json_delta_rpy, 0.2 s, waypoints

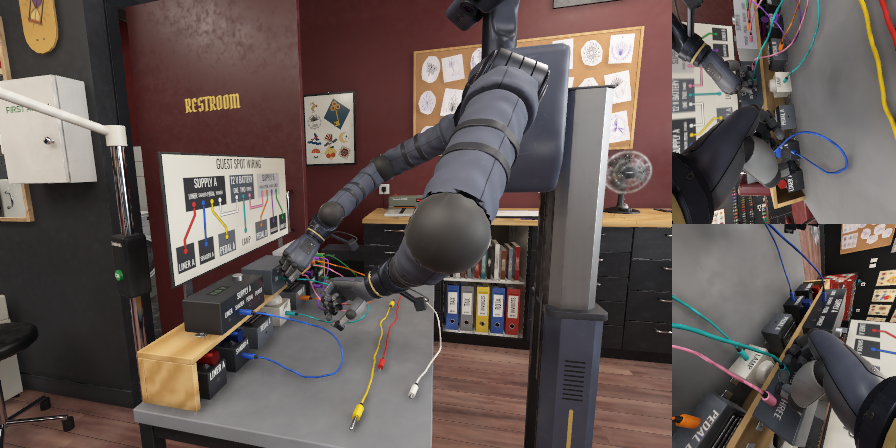R 574 -4 123, 62 -17 -77, 2 98 -19, 1, tips 17 35 107, 19 57 108, 7 45 62, -10 43 56, -22 42 51. L 405 181 92, 61 40 -68, -59 80 -6, 7, tips 18 -31 106, 18 -63 108, 7 -43 74, -10 -40 66, -22 -39 60. Base. Camera 180 901 435, 26 -95 -16, -96 -26 -3

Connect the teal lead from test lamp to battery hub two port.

{"right": {"position": {"x": 6.4, "y": -1.4, "z": 1.5}, "rotation": {"roll": -7.2, "pitch": -1.4, "yaw": 0.4}, "grip": 0.00, "thumb": {"thumb_x": 3.0, "thumb_y": 24.2, "thumb_z": -16.7}, "index": {"index_x": 4.6, "index_y": -21.7, "index_z": -16.5}, "middle": {"middle_x": 0.0, "middle_y": -0.3, "middle_z": 0.2}, "ring": {"ring_x": -0.3, "ring_y": -0.5, "ring_z": 0.5}, "little": {"little_x": 0.1, "little_y": -0.2, "little_z": 0.4}}, "left": {"position": {"x": 0.8, "y": 1.0, "z": -0.5}, "thumb": {"thumb_x": 0.1, "thumb_y": -0.1, "thumb_z": 0.1}, "index": {"index_x": 0.0, "index_y": -0.5, "index_z": -0.2}, "middle": {"middle_x": 0.0, "middle_y": -0.5, "middle_z": -0.3}, "ring": {"ring_x": 0.0, "ring_y": 0.0, "ring_z": -0.2}, "little": {"little_x": 0.6, "little_y": -0.1, "little_z": -0.6}}}
